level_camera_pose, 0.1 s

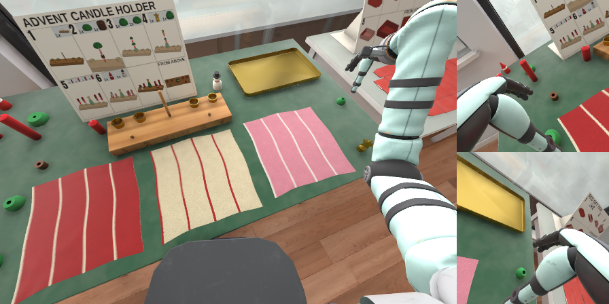R 375 330 438, 0 100 0, 21 0 98, 81, tips 13 -10 103, 18 89 104, 3 90 105. L -553 349 98, 23 97 12, 47 0 -88, 81, tips 13 10 103, 18 -89 104, 3 -90 105. Base. Head -3 47. Camera 491, 1 88 48, 100 -2 0
R594583359500600500521500598081t500500500i500500500m500500500 L362587274523597512547500412081t500500500i500500500m500500500 B500500500 E500500

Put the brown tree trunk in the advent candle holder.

R594582359500600500521500598081 B525520472
